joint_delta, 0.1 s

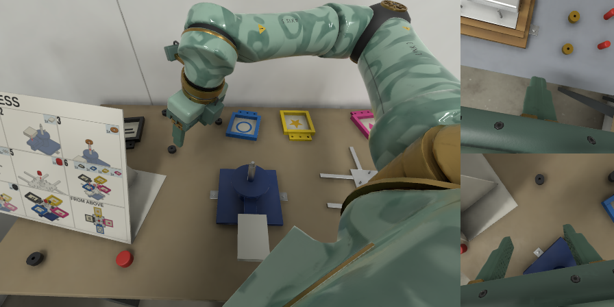R joints 105 60 -87 131 -132 100 28, 451 -221 181, 34 7 -94, 21 -98 0, 72. L joints -28 68 54 131 107 -126 -73, 357 518 171, 30 30 -90, 71 -71 0, 0. Torso joints 280. Base. Head -43 49. Camera 147 -53 492, 48 -45 -76, -68 -73 0

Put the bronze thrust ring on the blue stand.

R462505490424476450484496 L500500500500500500500501 B500500500 E500500
